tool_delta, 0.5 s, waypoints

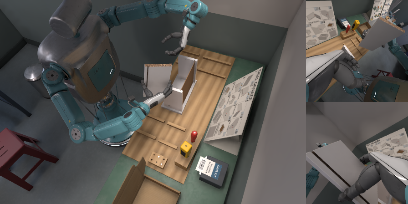R -70 782 579, -3 8 100, 99 13 2, 96, tips 22 -15 122, 21 112 120, 2 110 122. L -16 745 768, -93 36 0, -27 -70 66, 36, tips 15 -21 124, 21 -72 125, 4 -72 125. Base. Camera 1172, -9 85 52, 99 11 0

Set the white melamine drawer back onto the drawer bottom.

R506478583514544493499t497532504i501475506m501476501 L500500500500500500501t500500500i500499500
